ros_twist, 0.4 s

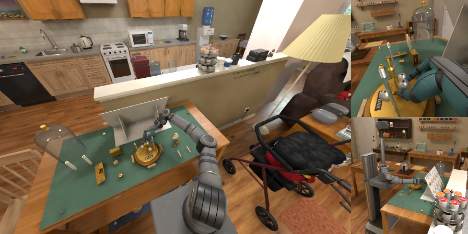R 478 130 97, -70 36 -62, 44 90 2, 9, tips 13 25 104, 13 55 105, 5 38 53. Base. Camera 17 128 708, 68 -27 -68, -37 -93 0

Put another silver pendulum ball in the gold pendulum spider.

twist: {linear: {x: -0.001, y: -0.001, z: -0.012}, angular: {x: 0.00, y: 0.00, z: 0.00}}
gripper: {position: 0.000}
thumb: {thumb_x: 0.000, thumb_y: 0.000, thumb_z: 0.000}
index: {index_x: 0.000, index_y: 0.000, index_z: 0.000}
middle: {middle_x: 0.000, middle_y: 0.000, middle_z: 0.000}
cmd_vel: {linear: {x: 0.000, y: 0.000}, angular: {z: 0.000}}
